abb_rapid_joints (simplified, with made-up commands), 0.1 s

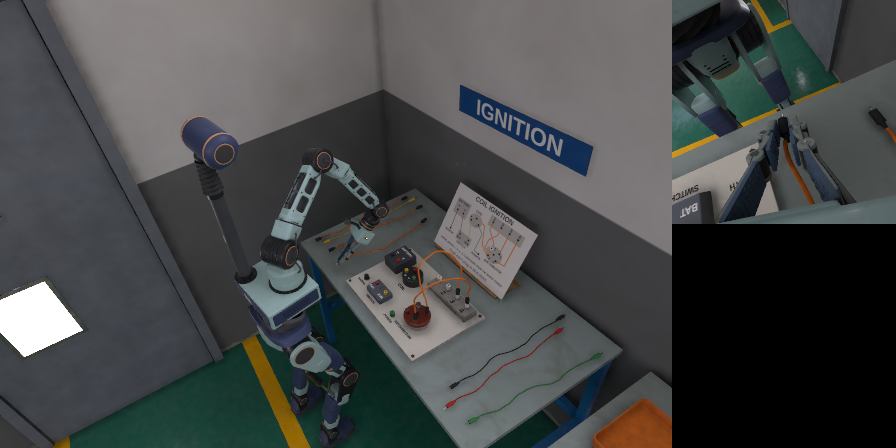R joints -22 50 -28 108 32 74 -9, 320 61 90, -63 22 -74, 32 95 0, 14. Torso joints 398. Base. Camera -427 -1193 1518, 39 66 -65, 79 -60 -14
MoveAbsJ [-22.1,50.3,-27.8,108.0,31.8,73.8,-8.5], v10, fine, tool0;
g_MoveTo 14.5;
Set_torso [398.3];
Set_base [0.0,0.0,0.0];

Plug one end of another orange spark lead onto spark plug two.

MoveAbsJ [-21.8,38.7,-35.0,119.7,30.3,65.7,-10.0], v500, fine, tool0;
g_MoveTo 0.0;
Set_base [-0.1,0.0,0.0];
